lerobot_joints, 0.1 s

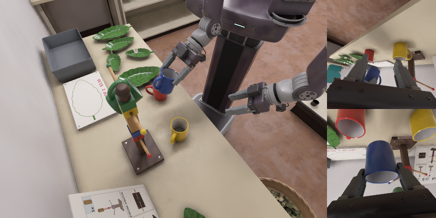R joints -44 7 79 79 71 -45 -23, 432 -38 201, 76 -20 -62, 20 98 -8, 71. L joints 33 45 26 110 -101 -45 -3, 368 208 159, 25 -66 -71, 94 35 1, 60. Torso joints 856. Base. Camera 813 278 694, -41 -39 -82, -65 76 -2
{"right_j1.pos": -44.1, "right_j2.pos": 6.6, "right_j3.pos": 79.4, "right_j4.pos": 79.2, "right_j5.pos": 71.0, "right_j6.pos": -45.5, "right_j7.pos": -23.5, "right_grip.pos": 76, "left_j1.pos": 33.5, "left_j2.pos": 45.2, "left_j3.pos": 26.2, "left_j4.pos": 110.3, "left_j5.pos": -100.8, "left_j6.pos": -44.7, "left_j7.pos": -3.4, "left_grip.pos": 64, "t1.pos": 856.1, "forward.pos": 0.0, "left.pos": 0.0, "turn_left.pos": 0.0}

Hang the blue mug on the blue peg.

{"right_j1.pos": -38.3, "right_j2.pos": 6.2, "right_j3.pos": 83.1, "right_j4.pos": 76.5, "right_j5.pos": 58.2, "right_j6.pos": -52.5, "right_j7.pos": -21.6, "right_grip.pos": 65, "left_j1.pos": 33.4, "left_j2.pos": 45.2, "left_j3.pos": 26.2, "left_j4.pos": 110.3, "left_j5.pos": -100.8, "left_j6.pos": -44.7, "left_j7.pos": -3.4, "left_grip.pos": 64, "t1.pos": 856.1, "forward.pos": -0.1, "left.pos": 0.0, "turn_left.pos": 0.0}
